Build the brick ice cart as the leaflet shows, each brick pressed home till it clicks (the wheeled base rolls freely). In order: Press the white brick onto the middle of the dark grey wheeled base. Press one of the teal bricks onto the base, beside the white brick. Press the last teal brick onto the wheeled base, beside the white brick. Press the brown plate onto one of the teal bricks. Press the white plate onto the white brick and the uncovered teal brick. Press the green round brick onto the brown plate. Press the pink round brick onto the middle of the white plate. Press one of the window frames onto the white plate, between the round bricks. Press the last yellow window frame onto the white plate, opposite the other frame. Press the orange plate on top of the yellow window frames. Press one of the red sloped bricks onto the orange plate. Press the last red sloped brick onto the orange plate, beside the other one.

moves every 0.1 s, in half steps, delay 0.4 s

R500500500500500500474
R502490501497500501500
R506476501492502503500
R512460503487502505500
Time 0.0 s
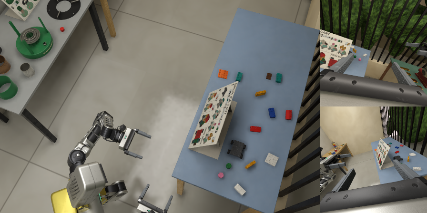C565 R484873312541525587590503456110e471914218 L467884368592516464466490407110e398932428

R516448503484502506500
R518436504482504507500
R521426503479504508500
R523422503476504509500
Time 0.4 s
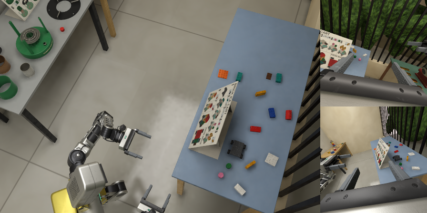C565 R486869312542531586589503455084e473909222 L467884368592516464466490407110e398932428

R523426503477504507500
R519436502482504507500
R515448500486502507500
R511468500491502505500
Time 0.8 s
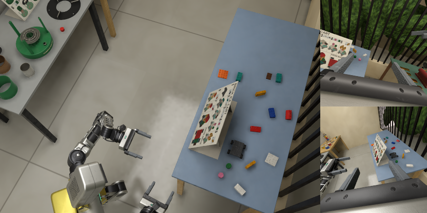C565 R490854313541546579588502453084e475891234 L467884368592516465466490407110e398932428

R504486502
hold
hold
hold
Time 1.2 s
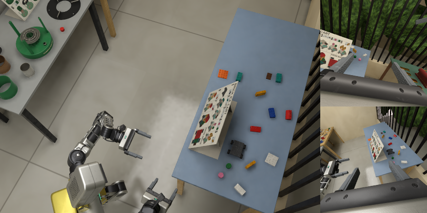C565 R493843313539557572588500452084e471877244 L467884368592516465466490407110e398932428

B500500504
B500500511
B500500519
B500500526
B500500532
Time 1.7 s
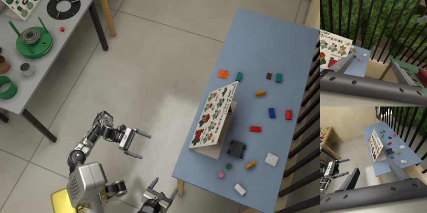C565 R493842314540557572588500452084e472877244 L467884368592516465466490406110e398932428

L499500502 B500500539
B500500546
R499500502 B500500553
B500500558
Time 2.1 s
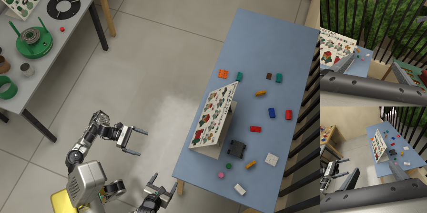C565 R492842322534557575591500458084e476877251 L462884374595516471473490404110e389932429

B500500563
B500500568
B500500572
R500500503 L499500501 B500500576
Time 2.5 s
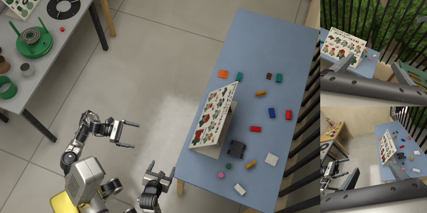C565 R489842339522557579596500472084e483877267 L450884387598516486488490401110e370932429

B500500579
B500500582
B500500584
B500500585
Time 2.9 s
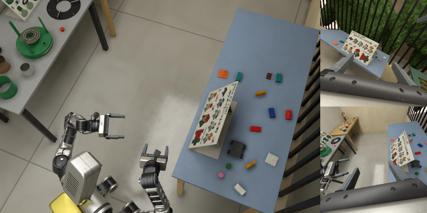C565 R479842362505557582600500493084e489877290 L432884400599516507509490401110e344932425

B500500586
B500500586
B500500585
B500500584
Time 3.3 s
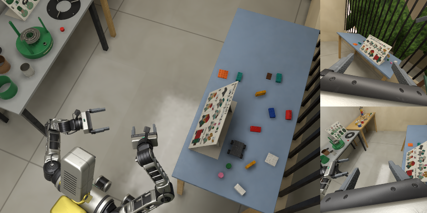C565 R464842383488557581599500515084e489877311 L410884410595516528530490405110e322932417

B500500582
B500500580
B500500577
B500500573
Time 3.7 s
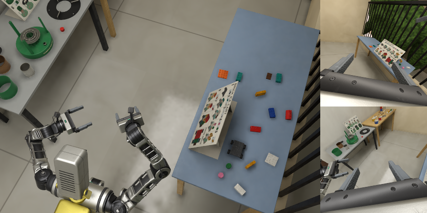C565 R439842405465557575591500542084e482877346 L379884415583516553555490417110e290932395

B500500568
B500500564
R502500498 B500500559
B500500553
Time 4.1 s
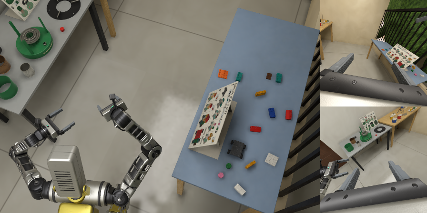C565 R414842416449557565579500562084e470877369 L354884413569516571573490432110e272932373

L502500500 B500500547
B500500540
B500500534
B500500527
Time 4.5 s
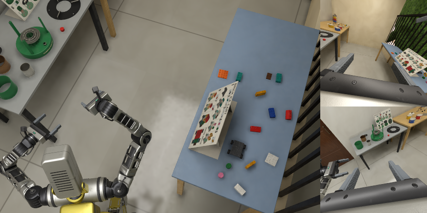C565 R394842421438557555567500575084e458877384 L335884407555516582583490446110e262932353

R502500501 B500500519
L502500501 B500500512
hold
B502500498
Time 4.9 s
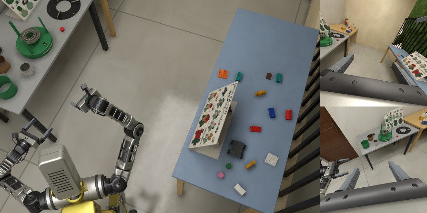C565 R382842422433557548558500581084e449877392 L325884402546516587589490455110e258932341

B507500490
B512500484
B517500477
R502500501 L502500501 B521499471
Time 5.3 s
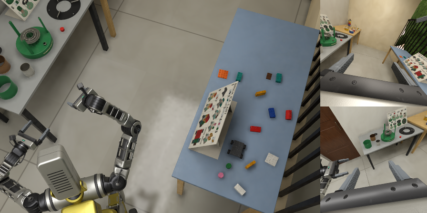C565 R380842422432557547557500582084e447877394 L323884401544516588590490457110e257932339

B526499465
B530499459
B534499453
B538498447
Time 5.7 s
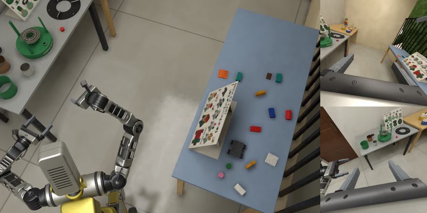C565 R386842428435557551562500578084e451877396 L328883411550516585587490451110e258932353

R502500500 L502500502 B543498442
B546497437
B549497433
B552496429
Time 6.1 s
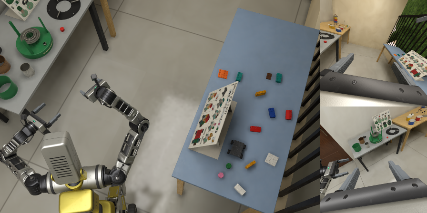C565 R400842440443557559572500569084e460877398 L340883430561516578579490440110e263932383

B555496425
R502502502 B557496421
L502500500 B558496419
B560495417
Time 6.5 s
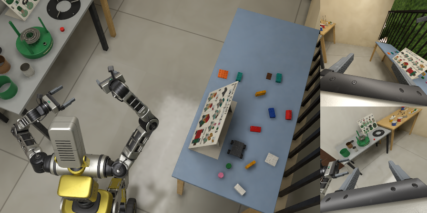C565 R423842453455557569584500554084e473877401 L362883456575516564566490425110e277932424

B562495415
R502500499 B563495414
B563495413
B563495413
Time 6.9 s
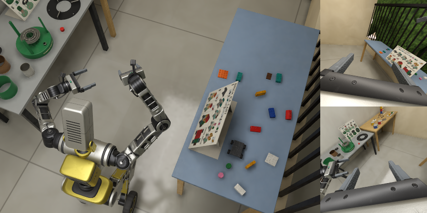C565 R453842462473557578595500532084e489877400 L394884480588516544546490412110e304932469

B562495413
B562495414
B561495416
B560495418
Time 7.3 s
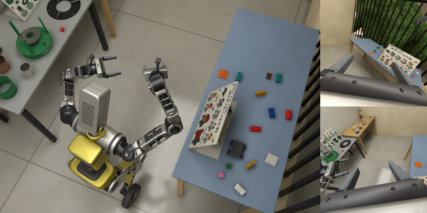C565 R487842464494557582600500507084e506877394 L435884496597516520522490403110e345932509

B558496420
B556496423
B553497426
B551497430
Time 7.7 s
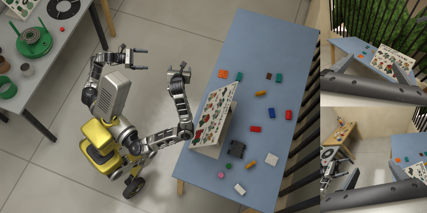C565 R519842458515557581598500482084e520877385 L477884501599516496497490401110e392932536

B548497434
B545497439
B541498444
R497500501 B537498449
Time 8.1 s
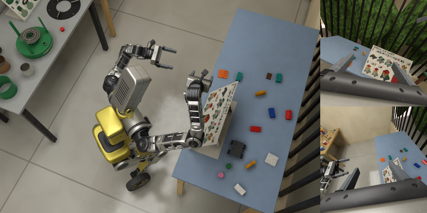C565 R543842447530557577593500463084e529877377 L510884498596516477478490403110e428932548

L497500501 B532499455
B528499461
B524499467
B520499473
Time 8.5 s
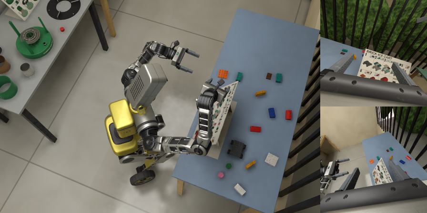C565 R564842433544557569584500446084e537877365 L541884489590516458460490409110e477932553

R500500500 B515500480
R500498502 B510500486
L497500503
hold
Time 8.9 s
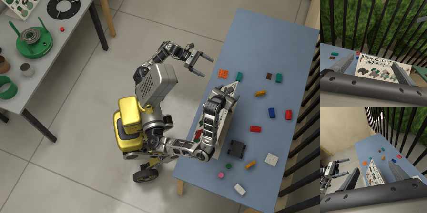C565 R574843423551557565578500438084e540877358 L557884481585516449450490414110e499932552

R498500502
hold
hold
hold
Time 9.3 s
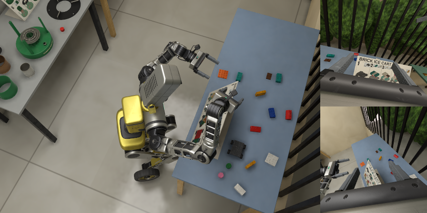C565 R576842421553557563577500436084e541877357 L560884480584516447448490415110e504932552

hold
E490501
E466502
E432504
E400505
E381507
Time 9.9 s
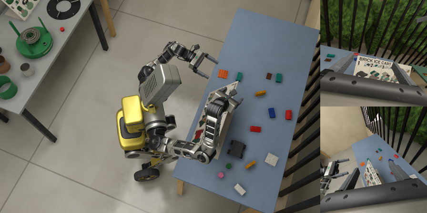C565 R575842421553557563577500436084e541877357 L560884480584516447448490415110e504932552

E379507
E395506
E426504
hold
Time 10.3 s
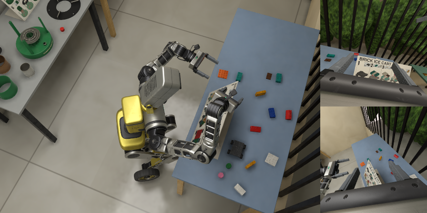C565 R576842421553557563577500436084e541877357 L560884480584516447448490415110e504932552

hold
hold
hold
hold
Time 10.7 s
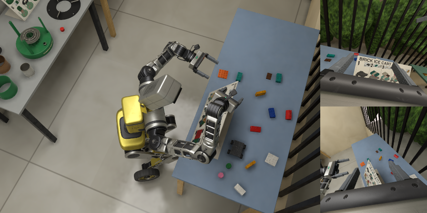C565 R576842421553557563577500436084e541877357 L560884480584516447448490415110e504932552

hold
R501502497
R504516486
R507532473500502500500
R511550459
R510560450500502500500
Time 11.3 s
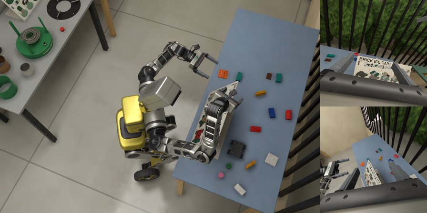C565 R576842421553557563577500436084e541877357 L560884480584516447448490415110e504932552

R511572440500502500500
R513580435
R513584432498502501500
R514584434498504501500
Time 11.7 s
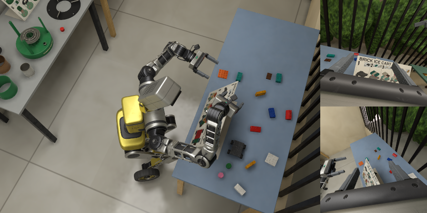C565 R577850415554557563576500435084e541886348 L560884480584516447448490415110e504932552

R514584434
R515584431500502500500
R515584431500502500500
R513584432
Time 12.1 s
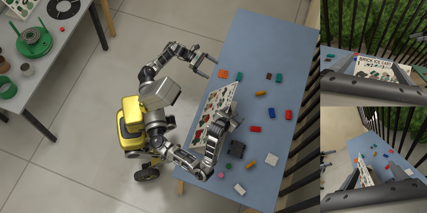C565 R580865403555557562575500434084e538898337 L560884480584516447448490415110e504932552

R513584432498502501500
R513584432499504503500
R514584434
R513584432500504500500
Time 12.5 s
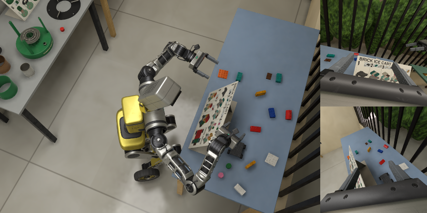C565 R583885386556556560573500432084e521913320 L560884480584516447448490415110e504932552

R515584431
R515584431
R515586431500504500500
R515586431
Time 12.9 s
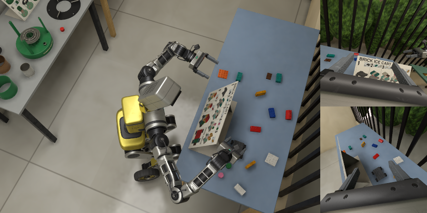C565 R586903372557557559572501431084e500912311 L560884480584516447448490415110e504932552

R513584432
R515584431498502501500
R515584431498504501500
R514584434
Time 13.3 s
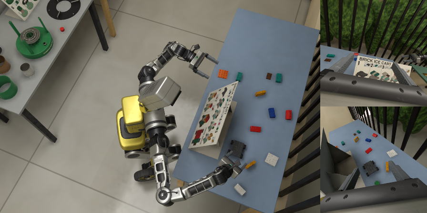C565 R589921357558557558570501429084e488905310 L560884480584516447448490415110e504932552

R514586436499502498500
R512584442499504498500
R510572454
R505558469498502501500
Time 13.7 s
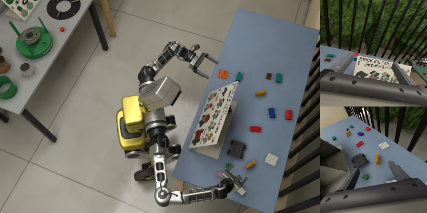C565 R592939343559557557569501427084e488906309 L560884480584516447448490415110e504932552

R504546484
R502534492
R501520497
hold
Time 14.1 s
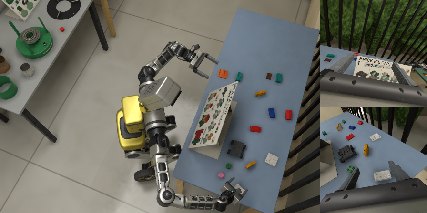C565 R595955332561557556568500426084e491909310 L560884480584516447448490415110e504932552

hold
hold
R505512501
R512524500
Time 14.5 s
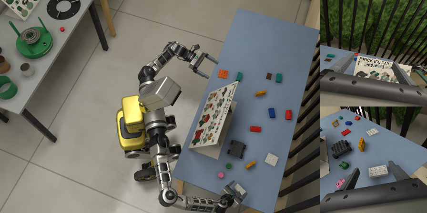C565 R595962330561557555567500426084e493910310 L560884480584516447448490415110e504932552

R514532501
R513532502
R510528501
R505522501
R503516501
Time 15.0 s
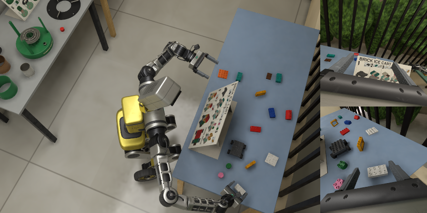C565 R596965330561557555567500426084e495913310 L560884480584516447448490415110e504932552

R500512500
hold
hold
R500500500
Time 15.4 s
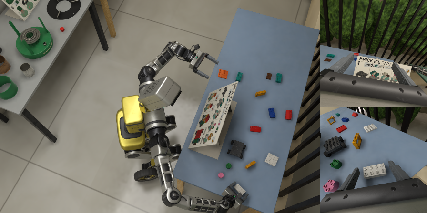C565 R598970330561557555567500426084e498915311 L560884480584516447448490415110e504932552

hold
R500500500500500500460
R500500500500500500460
R500500500500500500460
R500500500500500500490
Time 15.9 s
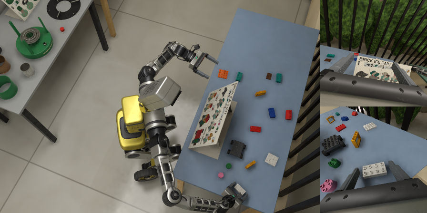C565 R598972330561557555567500426084e498915311 L560884480584516447448490415110e504932552

R500498500500500500490
R500482500500500500490
R499460503
R499444514500498500500
R498438532500494500500
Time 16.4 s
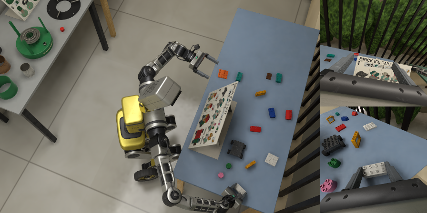C565 R598972330561557555567500426062e498915311 L560884480584516447448490415110e504932552

R495446559500486500500
R494458585501480502500
R494472601501476502500
R493480604500476500500
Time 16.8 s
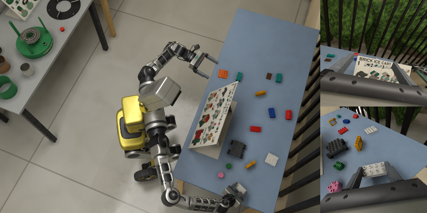C565 R598963332560557556568500427062e495912310 L560884480584516447448490415110e504932552

R491484603502476499500
R491486603502476499500
R492488602500476500500
R492492597500478500500
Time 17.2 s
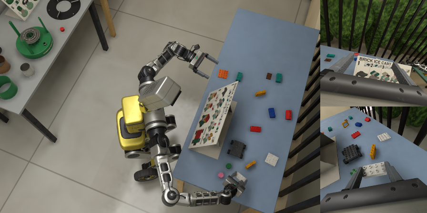C565 R597955350551558564578500437062e498914311 L560884480584516447448490415110e504932552

R493506578500482500500e535518512
R495518554500486500500e527510510
R497526527
R501528509500496500500
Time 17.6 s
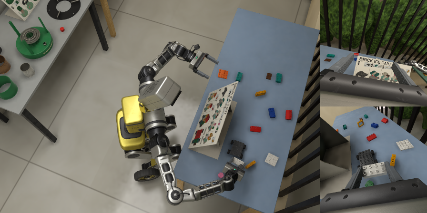C565 R595952372539558572588500452062e505918313 L560884480584516447448490415110e504932552

R500520500
hold
hold
hold
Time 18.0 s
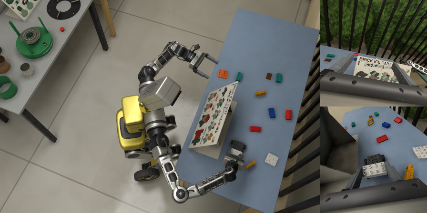C565 R594956382533558575591500459062e509920314 L560884480584516447448490415110e504932552

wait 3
R508502514
R514504529
R518504538
R519504537502498499500
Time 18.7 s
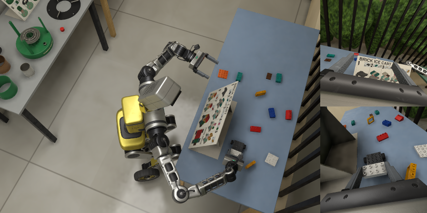C565 R594958382533558575592500460062e509921314 L560884480584516447448490415110e504932552

R516508532
R510512522
R506512510
R502514503
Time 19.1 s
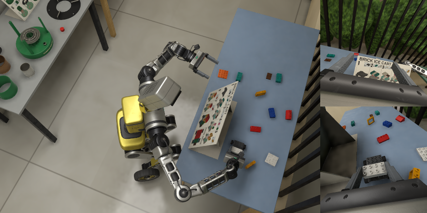C565 R597958388533558575592500460062e514923317 L560884480584516447448490415110e504932552

R500512500
R500508500
R500506500
R500506500
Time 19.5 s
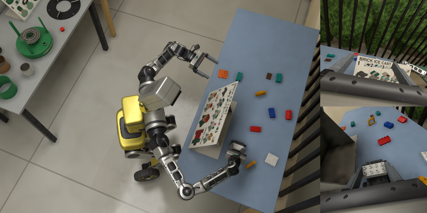C565 R599960392532557576592500461062e517925319 L560884480584516447448490415110e504932552

R500506500
R500504500
hold
hold
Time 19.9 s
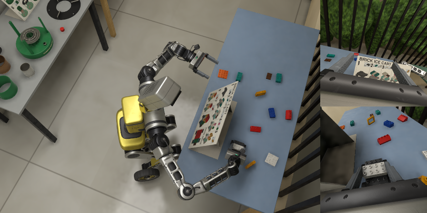C565 R599962392532557576592500461062e517926319 L560884480584516447448490415110e504932552

R497512499498500501500
R497520499497500502500
R496532500496500505500
R495542499494498506500
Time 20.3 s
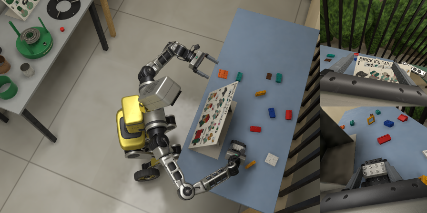C565 R599963392532557576592500461062e517926319 L560884480584516447448490415110e504932552

R492546498
R492544498492498507500
R493546500
R493544500
